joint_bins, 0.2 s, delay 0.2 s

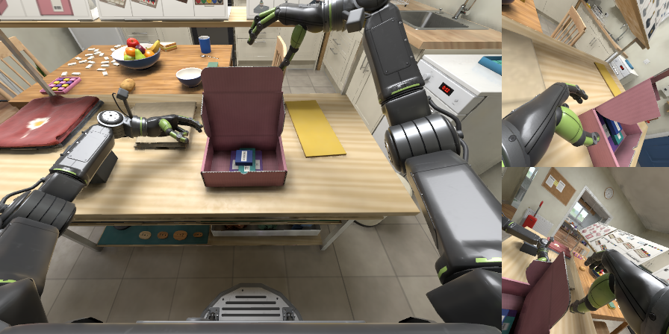R joints 82 17 -33 55 99 -76 -44, 627 -43 1120, 14 54 -83, 23 80 56, 83, tips 15 -2 125, 21 95 125, 4 96 126, -13 96 121, -28 97 106. L joints 54 39 -43 56 123 -69 11, 587 193 893, -34 -90 -27, -93 28 22, 73, tips 15 -3 124, 24 -91 125, 6 -90 125, -10 -40 66, -21 -39 60. Torso joints 337. Base. Head 0 50. Camera 103 0 1301, 64 0 -77, 0 -100 0

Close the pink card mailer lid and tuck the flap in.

127 125 129 126 129 129 123 220 128 128 128 128 128 128 128 128 128 128 128 128 128 128 128 128 128 128 128 128 128 128 192 128 128 128 128 128 128 128 128 128 128 128 128 128 128 128 128 128 128 128 128 128
